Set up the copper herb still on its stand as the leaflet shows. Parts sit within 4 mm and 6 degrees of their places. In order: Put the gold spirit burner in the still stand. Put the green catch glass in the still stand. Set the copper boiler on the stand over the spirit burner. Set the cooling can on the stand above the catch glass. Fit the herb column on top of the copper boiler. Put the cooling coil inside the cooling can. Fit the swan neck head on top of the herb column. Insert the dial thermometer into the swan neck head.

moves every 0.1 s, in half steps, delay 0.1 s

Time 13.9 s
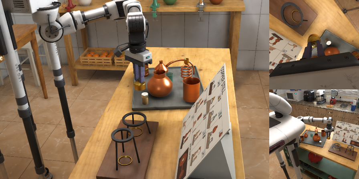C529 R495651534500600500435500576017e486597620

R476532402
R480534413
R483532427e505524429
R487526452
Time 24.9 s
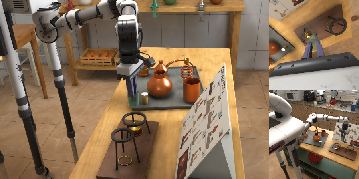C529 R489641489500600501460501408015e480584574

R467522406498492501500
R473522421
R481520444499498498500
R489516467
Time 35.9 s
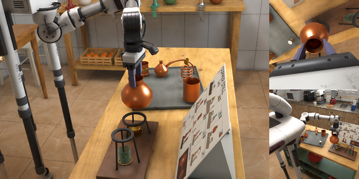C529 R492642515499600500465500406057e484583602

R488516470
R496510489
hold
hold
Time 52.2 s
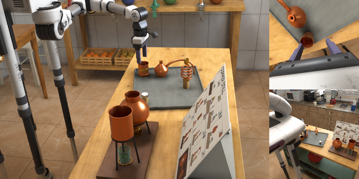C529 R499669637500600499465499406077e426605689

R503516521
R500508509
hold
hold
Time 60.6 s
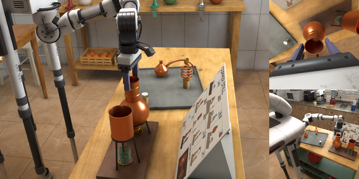C529 R490637509499600500465500406072e484583598

R506444511
R519448531
R537462555
R551482577500500500495
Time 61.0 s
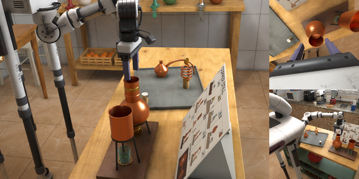C529 R493626513499600500465500406072e483579603

R559496586
R561506590500500500488
R559512591
R559516591500500500484
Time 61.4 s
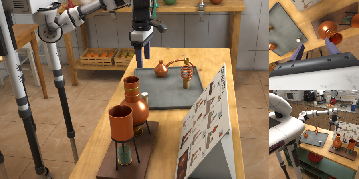C529 R505626531499600500465499406062e482581619

R561520590e493524566
R561522590502500499494
R559524591
R558526589500500500497
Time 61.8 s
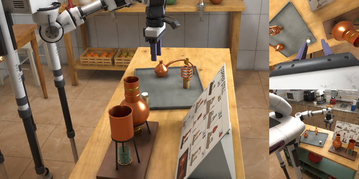C529 R517630550499600500465499406047e480585632

R558528589
R559530586
R559532586
R557532587
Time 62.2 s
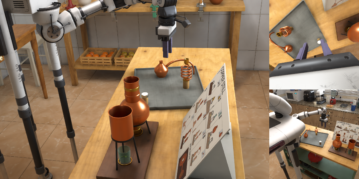C529 R528635566499600499465499406044e478589640

R557532587
R556536586
R556540586
R552540579
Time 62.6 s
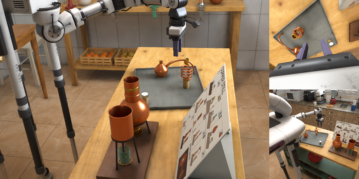C529 R540642585499600499465499406044e476593646

R545538569
R535532552
R522524531
R509516513
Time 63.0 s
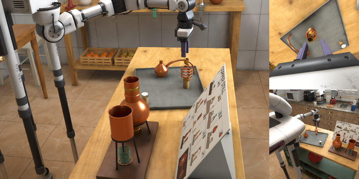C529 R551651600499600499465499406044e476598649

R503508505
hold
hold
hold
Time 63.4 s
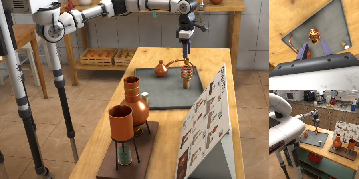C529 R551652601499600499465499406044e476599649

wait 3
R500512500
R502522499
R502532499501500497500
R499532498
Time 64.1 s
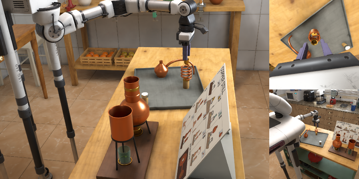C529 R552655601500600499465499406044e476600649

R498528501500500500500
R500518500
R502510499
hold
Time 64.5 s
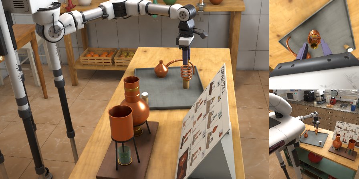C529 R551660601500600499465499406044e476603649

hold
R500500500500500500469
hold
hold
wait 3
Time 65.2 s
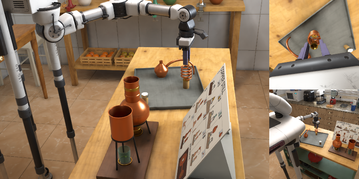C529 R551660601500600499465499406028e476603649

hold
hold
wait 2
R500480500
R500458500
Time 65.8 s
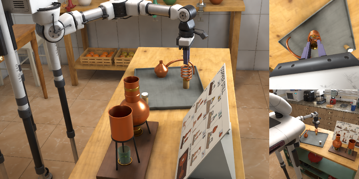C529 R551659601500600499465499406021e476602649

R498436496
R497426490
R492424465
R487430439
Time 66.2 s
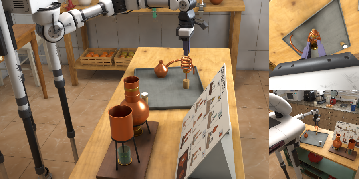C529 R551645598500600499465499406021e476595647

R481438419e516474459
R476442410500502500500
R473448405500504500500
R472452403500504500500
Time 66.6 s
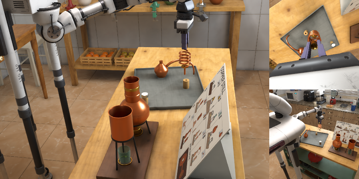C529 R546633580500600500463500407021e479589638

R470456403500504500500
R467458402
R463460404500504500500
R461460403498504501500
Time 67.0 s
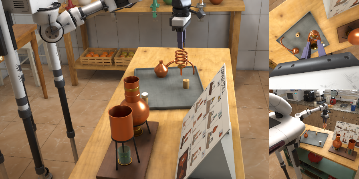C529 R539624559500600500461500408021e482584626

R461462403498504501500
R459464404500504500500
R456466403500504500500
R454466404500504500500
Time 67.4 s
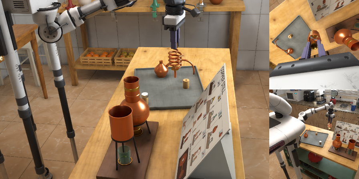C529 R530616539500600500458500409021e483580612

R453466405500504500500
R451468406500504500500
R449468407500504500500
R447470408500504500500
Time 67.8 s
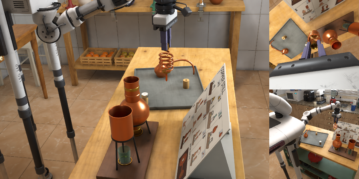C529 R520609519499600500456500410021e481576596

R446472409499504498500
R443474408499504498500
R441476409498504501500
R439476410498504501500
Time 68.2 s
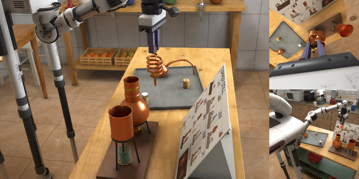C529 R509604502500600500453500412021e478574583

R438478411500504500500
R436480412500504500500
R432484414500504500500
R432488417
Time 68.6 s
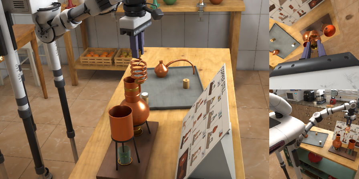C529 R494600481499600500450500413021e468572561

R436498425
R446506438
R463512461
R480514479
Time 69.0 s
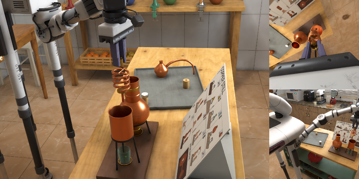C529 R483601468499600500450500413021e460573549

R493512492
R498506496500502500500
hold
R498498501
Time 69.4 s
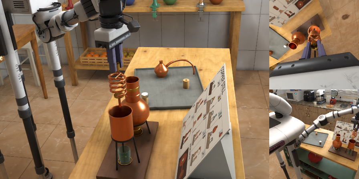C529 R482602467499600500450500414021e460574549

hold
hold
hold
R498518501
R498538501498500501500
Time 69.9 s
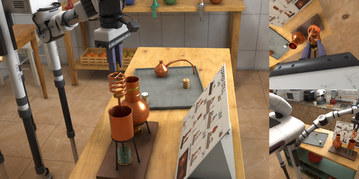C529 R482602467499600500450500414021e461574549

R501562502
R500576500
R500584500
R500584500
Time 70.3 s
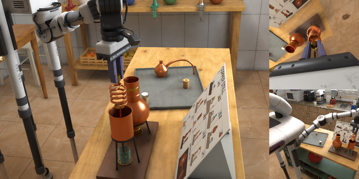C529 R481616467499600499450499414021e467580554

R500578500
R500570500
R500552500
R500536500
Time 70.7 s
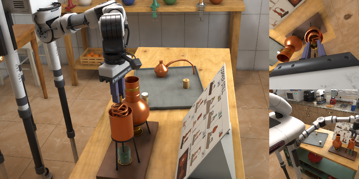C529 R481632467499600499450499414021e471587556

R500522500
R500516500
R500508500
R500504500
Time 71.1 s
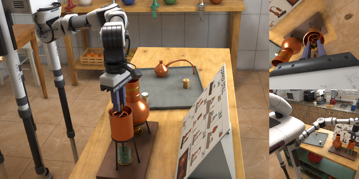C529 R481637467499600499450499414021e472588556

hold
hold
hold
hold
hold
R500500500500500500516
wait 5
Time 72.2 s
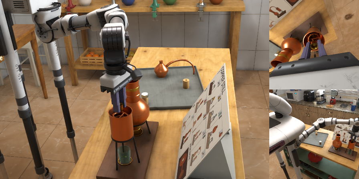C529 R481637467499600499450499414037e472589556

hold
hold
R500490500
R498470501
R500448509
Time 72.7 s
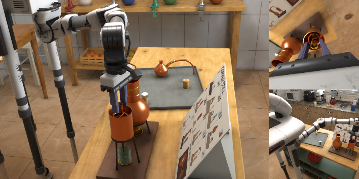C529 R481635467499600499450499414037e472587556

R504432520
R513436545500502500500
R521452575501506502500
R527472599501510502500
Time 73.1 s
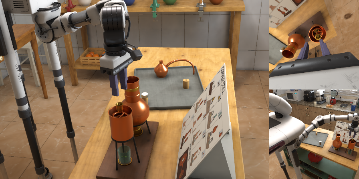C529 R484622476499600499448499415037e474581564

R527486608500512500500e541494605
R526500611502516499500
R526508611503520501500
R528512610501522502500
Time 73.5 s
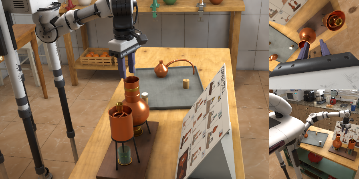C529 R489621499499600500439499421037e482580587

R529514612500522500500
R527518613500524500500
R526520611501524502500
R527524608503524501500
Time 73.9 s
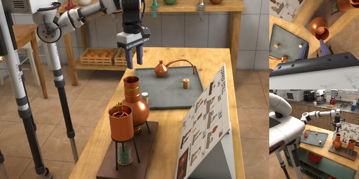C529 R495625523499600499426499433037e484583610

R527524608502522499500
R526526609500522500500e488532598
R526526609501524502500e480530597
R527528608501524502500e467504593
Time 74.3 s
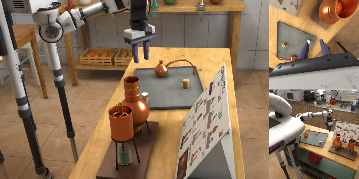C529 R500629543500600499417499444037e483587626

R526530606502522499500e460498590
R526530606502522499500
R526530606500524500500
R526534606501524502500
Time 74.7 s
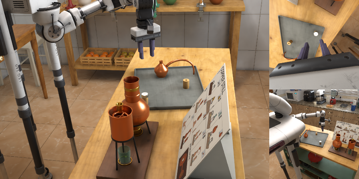C529 R506636568500600499408500461037e473592650

R526534606500524500500
R526534606500522500500
R526536606500522500500
R525538605500524500500
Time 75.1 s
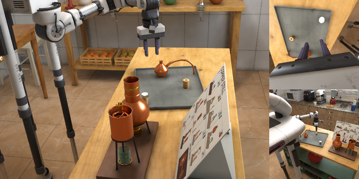C529 R512643591500600499403499477037e464599665

R524540603502524499500
R524540603502522499500
R524542603500520500500
R524546603500518500500
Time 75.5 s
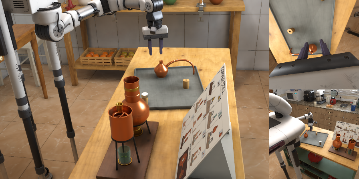C529 R517652612500600499400500493037e454605675

R524548603500514500500e463536529
R523550592502510499500
R519552581503506501500
R514546559501504502500
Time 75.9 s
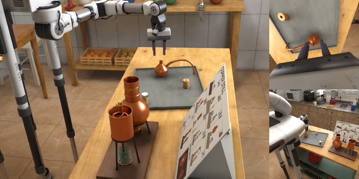C529 R522663632500600499400500502037e447611680

R508532535500502500500
R506520515
R503510505
R501504502
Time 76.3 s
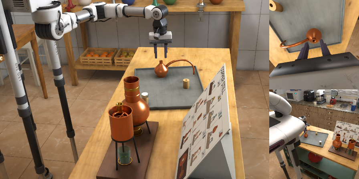C529 R524668637500600499400500502037e446614680

hold
hold
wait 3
R499516498
R499532498
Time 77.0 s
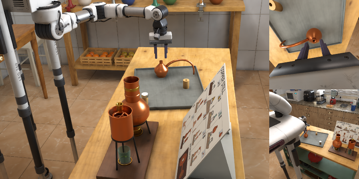C529 R523669637500600499400500502037e445614680

R499538498
R500530500
R500516500
hold
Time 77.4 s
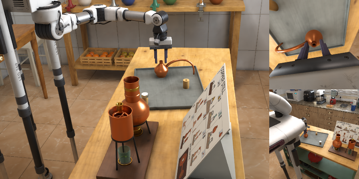C529 R523675637500600499400500502037e445617680

hold
R500500500500500500471
hold
hold
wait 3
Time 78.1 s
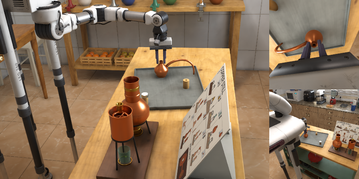C529 R523675636500600499400500502017e445617680

hold
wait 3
R501478497
R498456492
R494432472501506497500
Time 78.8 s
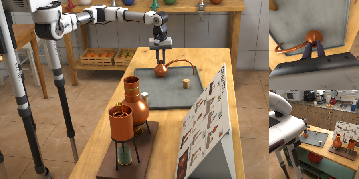C529 R523672636499600499400499502018e446615680

R486420446501510497500
R483416427500518500500
R480422418500526500500
R479432416500534500500
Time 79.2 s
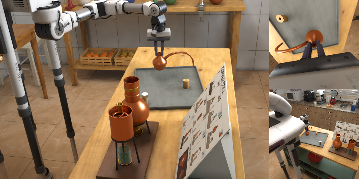C529 R520657624499600500401499512018e450606677

R478438418499538498500
R479442420497540499500e530460472
R481444419500540500500e530444468
R481446419500538500500e533452464
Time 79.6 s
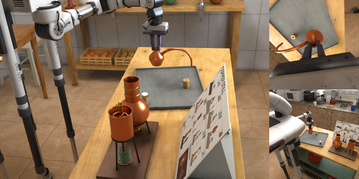C529 R516644607500600499408500539018e457597671

R480448418499538498500e534470463
R480450418499540498500e536470457
R478452418500540500500e528446455
R477452417500540500500e526444452
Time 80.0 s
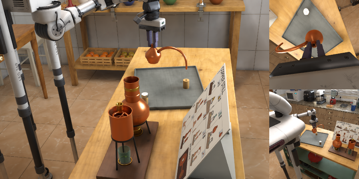C529 R511633590500600500423500564018e464589662

R479452416500538500500e530460447
R479452416497538499500
R479454416497540499500
R478456414499540498500
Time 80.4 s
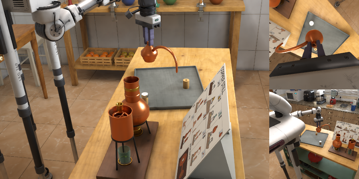C529 R507623572499600500445500583018e471582650

R477458412500540500500
R477458412500538500500
R479460411497538499500
R477462412497540499500
